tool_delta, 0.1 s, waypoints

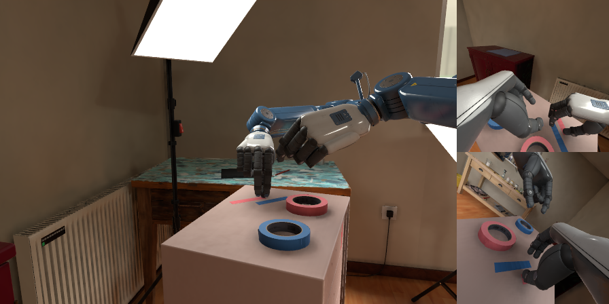R 98 293 940, -6 93 -35, -16 -36 -92, 42, tips 22 35 177, 33 98 178, 9 98 177, -14 57 94, -30 55 85. L 160 169 827, -43 73 54, 85 11 52, 24, tips 21 -35 177, 22 -98 178, 9 -62 105, -14 -57 94, -31 -56 85. Camera 1177, 0 19 98, 100 1 0

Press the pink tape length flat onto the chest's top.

R501505487500501500503t502497501i500500500m500500500r500500500l500500500 L500501501500500500500t500500500i500500500m501500500r500500500l500500500
